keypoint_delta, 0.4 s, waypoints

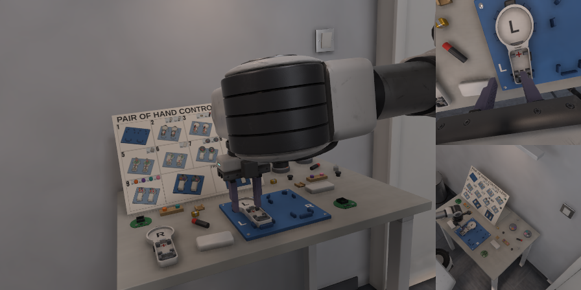R 38 300 639, 1 100 0, 95 0 32, 44. Base. Camera 361, -2 23 97, 100 9 0

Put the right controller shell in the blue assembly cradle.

R349501424490501497509501504 B500500500
